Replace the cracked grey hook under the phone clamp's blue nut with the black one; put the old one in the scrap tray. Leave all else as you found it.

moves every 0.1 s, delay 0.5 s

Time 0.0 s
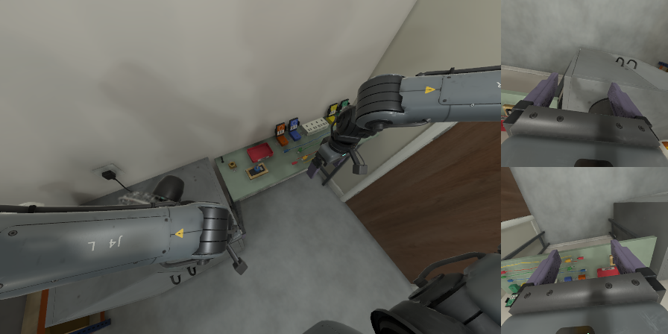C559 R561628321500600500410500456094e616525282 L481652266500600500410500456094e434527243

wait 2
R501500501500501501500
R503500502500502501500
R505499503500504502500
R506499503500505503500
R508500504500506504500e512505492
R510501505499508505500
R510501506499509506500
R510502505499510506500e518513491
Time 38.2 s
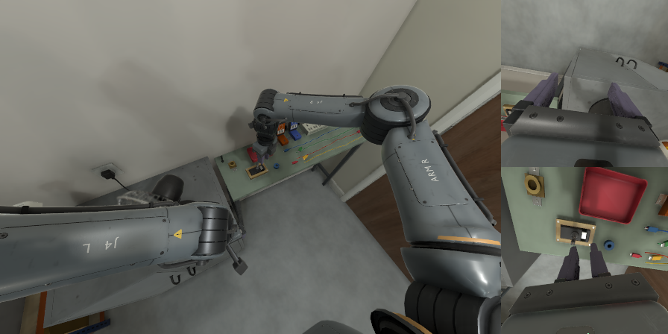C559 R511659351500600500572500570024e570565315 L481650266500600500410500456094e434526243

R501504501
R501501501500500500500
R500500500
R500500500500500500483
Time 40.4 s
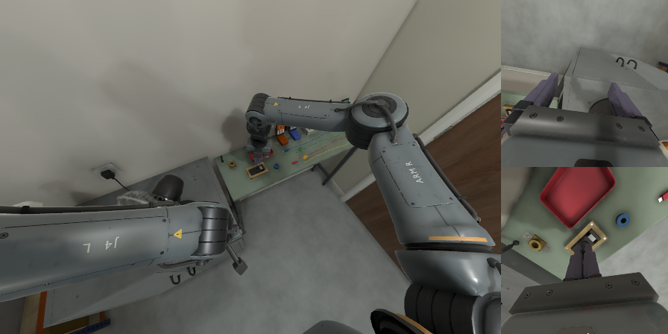C559 R508663354500600500599500484006e566569316 L481651266500600500410500456094e434526243

R499522505501516500500
R501519500500516500500
R501513500500516500500
R499508501501510500500
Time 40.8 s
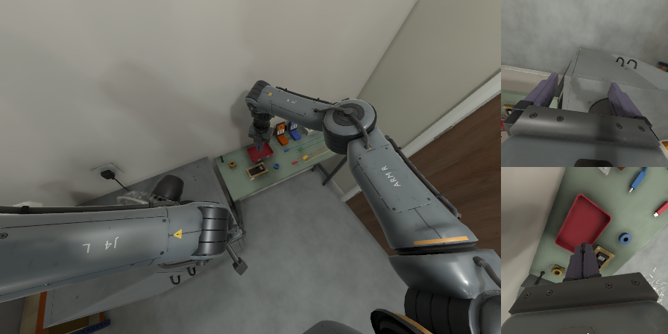C559 R510663372500600499591500459006e553572314 L481650266500600500410500456094e434526243

R499505500
R500502500
hold
hold
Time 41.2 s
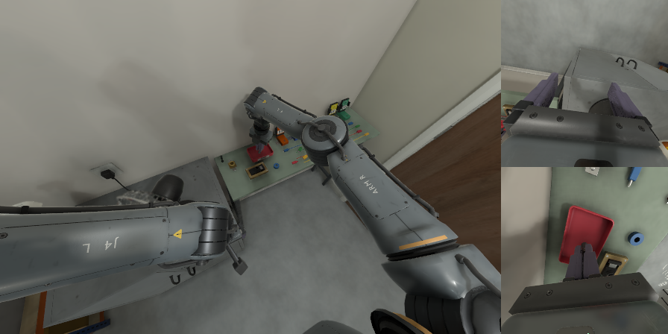C559 R511671375500600500578500438006e544581312 L481650266500600500410500456094e434526243

R500500500500500500520
hold
hold
hold
hold
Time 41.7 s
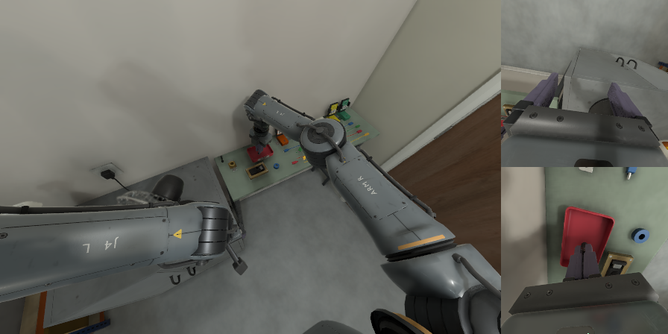C559 R510673375500600500575500433006e543583311 L481650266500600500410500456094e434526243

hold
R500497500498503501500
R500490500497509503500e499496500
R499484499496514505500e511488504
R501481499495517506500e517485506
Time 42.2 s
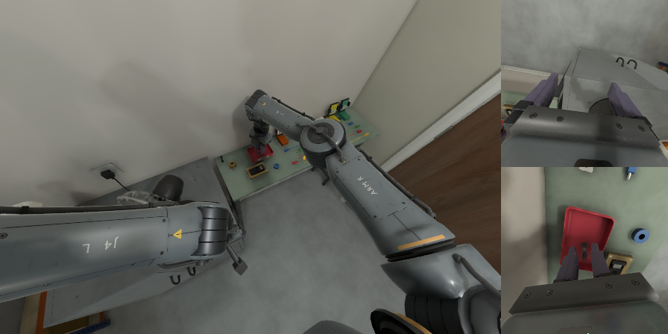C559 R510673375500600500575500433026e543583311 L481650266500600500410500456094e434526243

R497485494495517506500e522488506
R488489487496517506500
R479493484496517507500
R470496485496517507500
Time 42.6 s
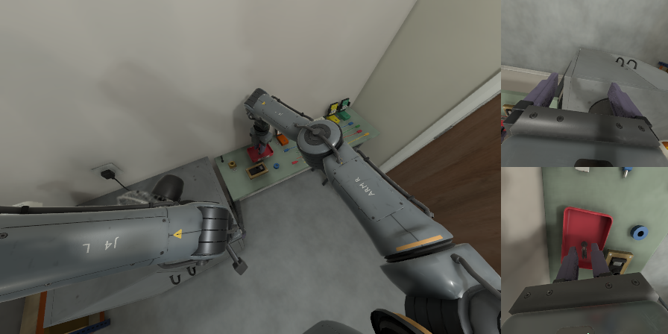C559 R510671375498600498570500429026e542582311 L481651266500600500410500456094e434526243

R463499486497517507500
R460500488498517508500
R461501490498517508500
R461502492498517507500
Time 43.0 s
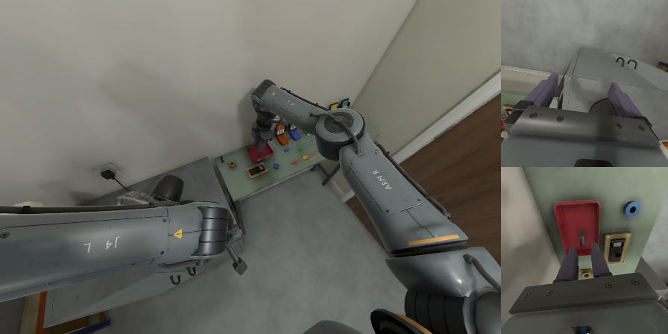C559 R508665372488599493549500413026e552577314 L481651266500600500410500456094e434526243

R459502494499517508500
R459501495500517508500
R463501497500517508500
R467501500501516508500
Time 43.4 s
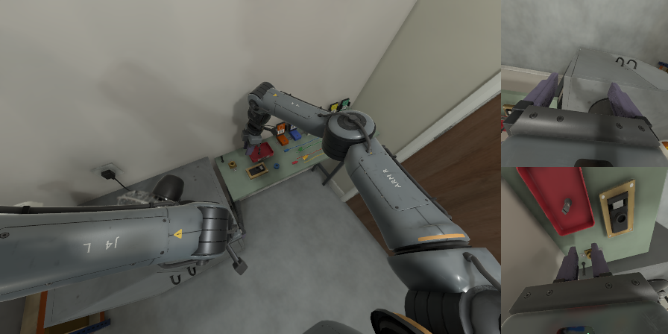C559 R493664366475597494525500403026e556580315 L481651266500600500410500456094e434526243

R476501501501513506500
R486500502501510504500
R492500502501507503500
R497501501501504502500
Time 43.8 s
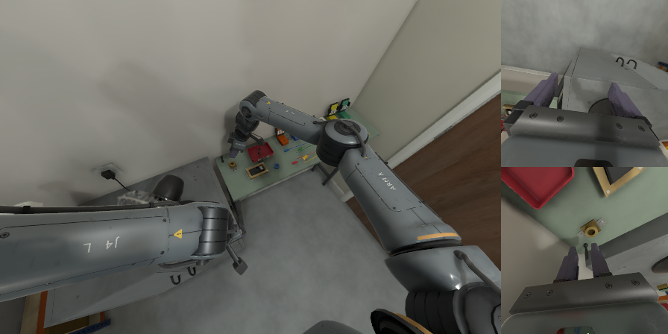C559 R475664363463593500499500400026e554585314 L481651266500600500410500456094e434526243

R498500500
hold
hold
hold
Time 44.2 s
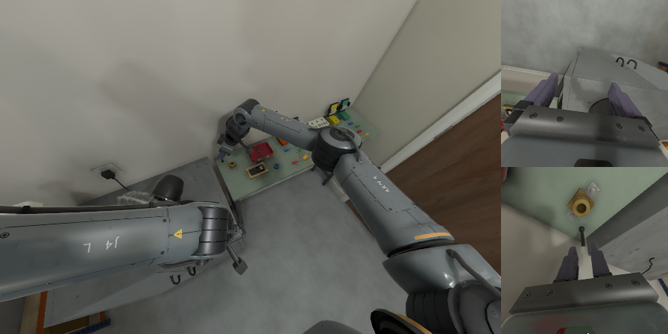C559 R464665363456589510478500402026e553589313 L481651266500600500410500456094e434526243

hold
R499509501500503500497
R498516502500506500500
R499518500
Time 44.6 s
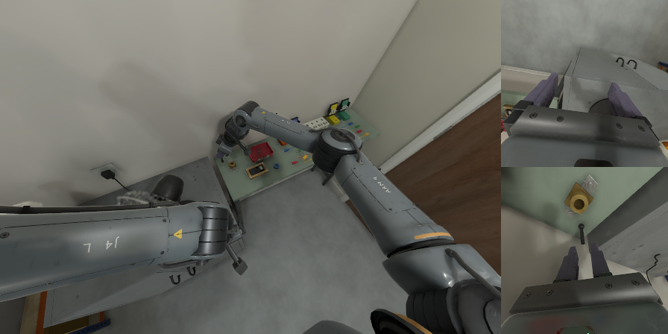C559 R463665363455588512475500403026e554590313 L481651266500600500410500456094e434526243

R500515501
R500511501
R500507500
hold
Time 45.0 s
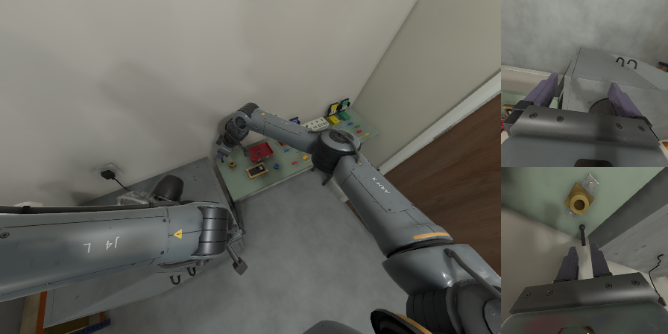C559 R463667363455588513472500404026e553591312 L481651266500600500410500456094e434526243

R500501500
R500500500500500500484
hold
R500500500
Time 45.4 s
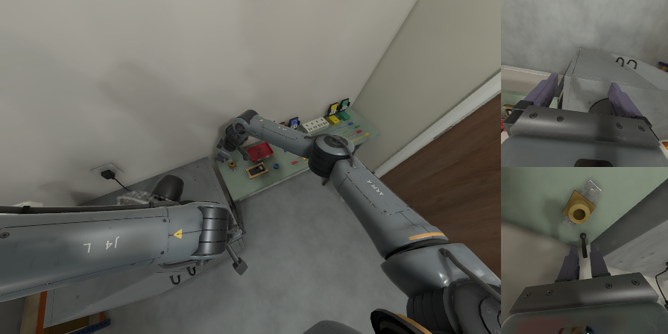C559 R462673364455588514470500405023e552595311 L481651266500600500410500456094e434526243

R500500500500500500497
hold
hold
R500500500500500500507
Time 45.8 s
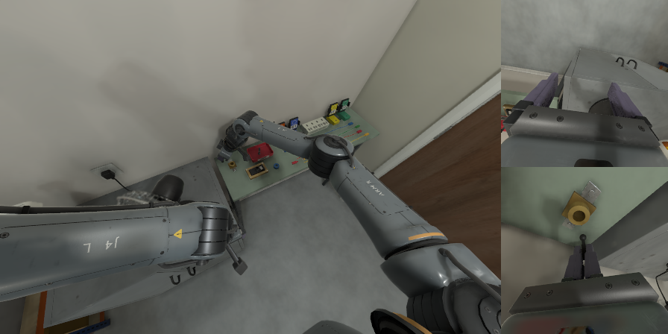C559 R462674364455588514470500405007e552595311 L481651266500600500410500456094e434526243

hold
hold
hold
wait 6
R501489500500494500500
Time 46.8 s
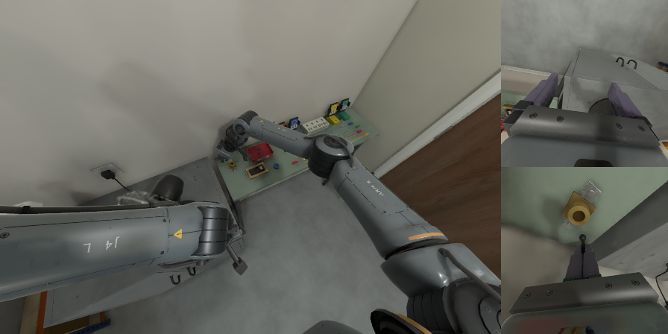C559 R462674363455588514470500405006e552595311 L481651266500600500410500456094e434526243

R504478498500488500500
R515470495500485500500
R528468490500483500500
R539474487499481500500
R545482485499481500500
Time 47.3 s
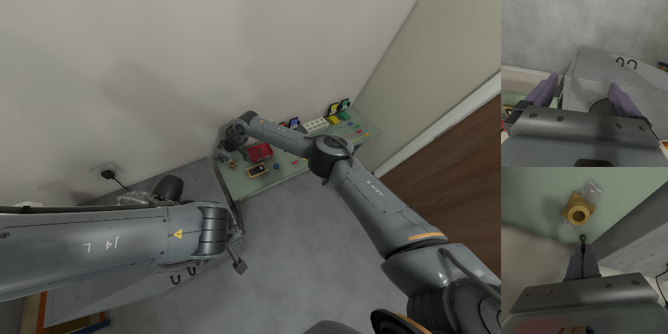C559 R462673363455588514471500404006e552595311 L481651266500600500410500456094e434526243

R547490483499481500500
R549497482499481500500e540492498
R549505482500482500500e538494497
R547511484500483500500
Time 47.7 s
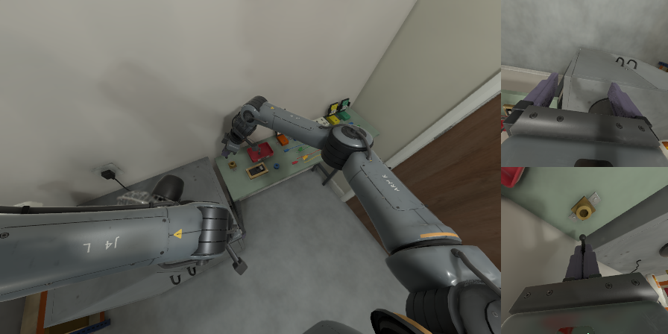C559 R471660360453588503495501400006e560589314 L481651266500600500410500456094e434526243

R535515488499486500500
R521516492499489500500
R509512497500492500500
R503507499500496499500
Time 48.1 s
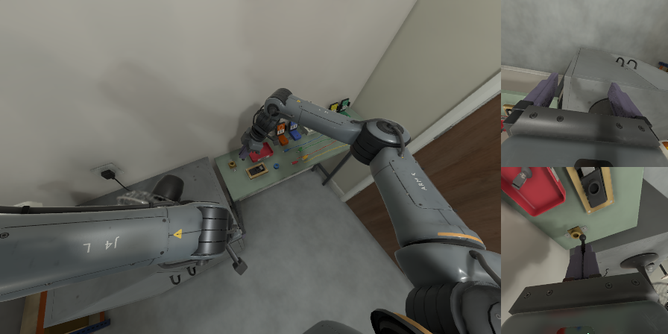C559 R492657353454588489523500403006e578585314 L481651266500600500410500456094e434526243

R501503500500498499500
R500502500
hold
hold
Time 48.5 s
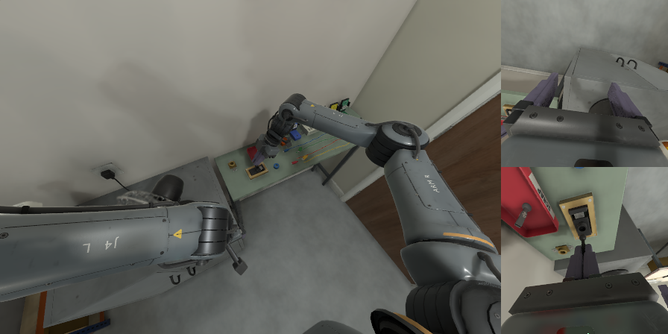C559 R505663349457588480542500409006e588585313 L481651266500600500410500456094e434526243

hold
R500505500
R501510500
R500510500
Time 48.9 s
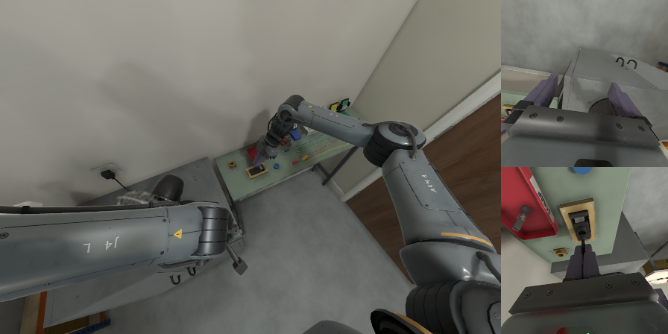C559 R506664349458588479545500411006e586585313 L481651266500600500410500456094e434526243

R500506501
hold
R500500500
hold
hold
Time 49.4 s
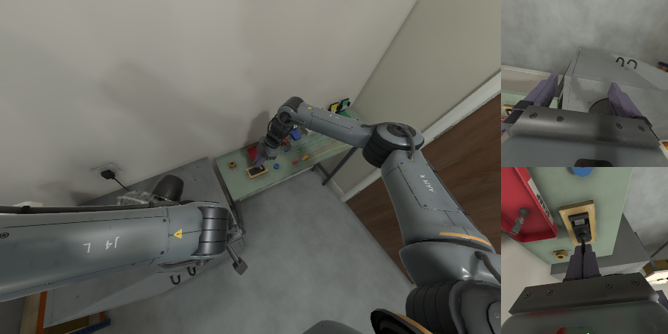C559 R506667348458588479545500411006e586586313 L481651266500600500410500456094e434526243

R500500500500500500518
hold
hold
hold
hold
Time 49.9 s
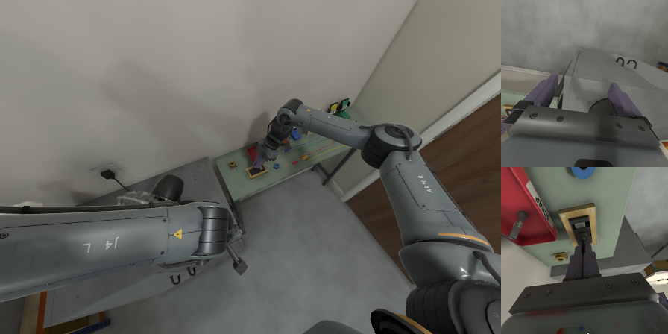C559 R506668349458588479545500411006e586587313 L481651266500600500410500456094e434526243

hold
R500498500
R500488500502496496500
R502478501505492492500
R505475502506490490500e487473505
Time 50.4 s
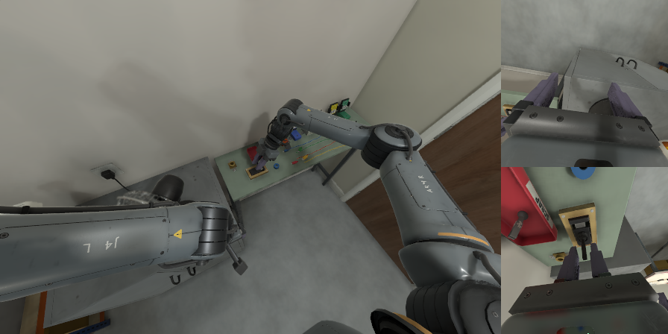C559 R506668349458588479545500411024e586587313 L481651266500600500410500456094e434526243

R512479503507488489516e488468505
R527489507508487489500e497468502
R541501511508488488500e505474500
R547514512509488489500e510483498
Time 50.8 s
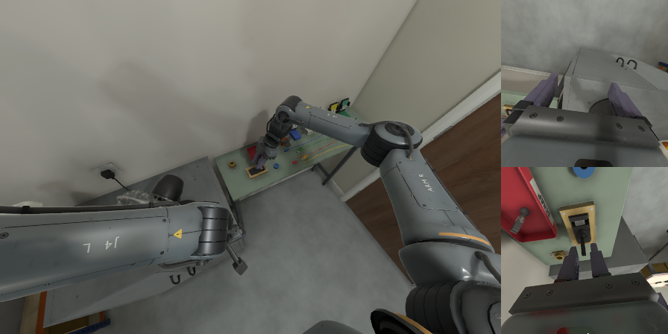C559 R506664349463590479548500413024e585585313 L481651266500600500410500456094e434526243

R544526511509488490500
R530531508508490492500
R516530505507492493500
R506521502505495496500
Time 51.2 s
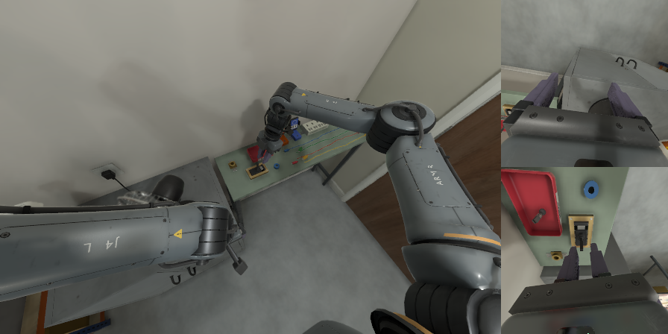C559 R515658351481597485563500423026e581573315 L481651266500600500410500456094e434527243

R502511501503497498500
R501504500
R499501500
R499501500
